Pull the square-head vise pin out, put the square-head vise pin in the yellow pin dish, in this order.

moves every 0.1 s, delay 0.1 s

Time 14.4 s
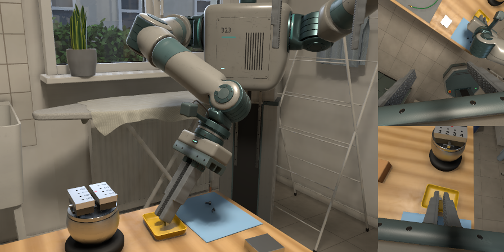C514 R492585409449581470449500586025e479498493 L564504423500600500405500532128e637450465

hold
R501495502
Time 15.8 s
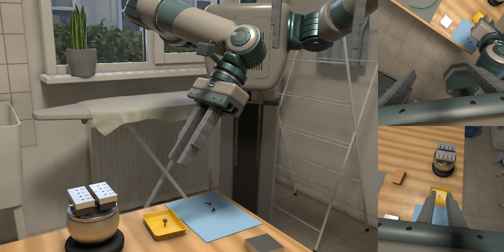C514 R499558413449581470449500586026e478479494 L564504423500600500405500532128e637450465

hold
R499499502
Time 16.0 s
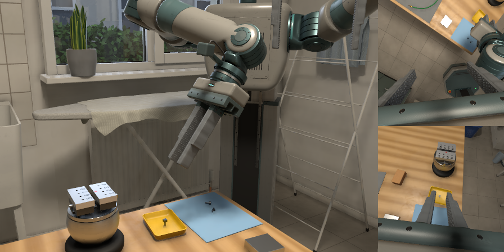C514 R499558413449581470449500586026e478479494 L564504423500600500405500532128e637450465

hold
hold
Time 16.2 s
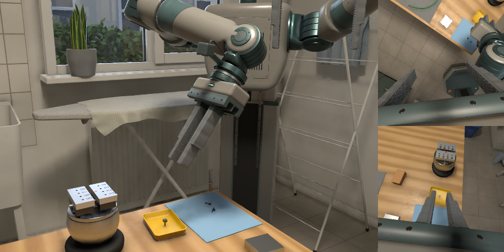C514 R499558413449581470449500586026e478479494 L564504423500600500405500532128e637450465

hold
hold
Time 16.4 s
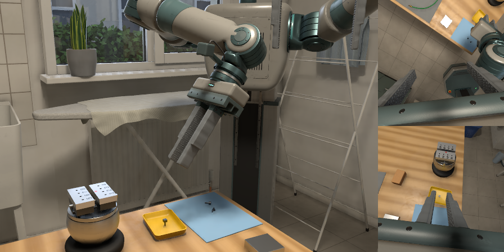C514 R499558413449581470449500586026e478479494 L564504423500600500405500532128e637450465

hold
hold
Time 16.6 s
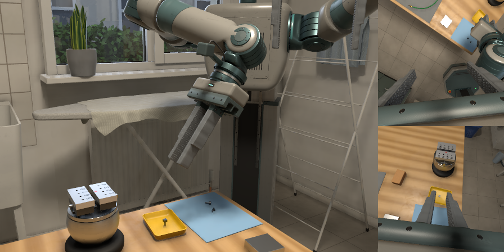C514 R499558413449581470449500586026e478479494 L564504423500600500405500532128e637450465

done
